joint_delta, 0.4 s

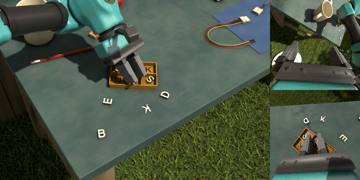R joints -21 86 40 -66 79 -62, 851 -36 30, 24 -67 -70, -94 -34 1, 18. L joints -6 11 136 59 -12 147, 456 229 188, 64 -15 -75, 35 -82 46, 94. Camera 623 -496 606, 28 56 -78, 91 -41 3

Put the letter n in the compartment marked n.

R502499510497494508501
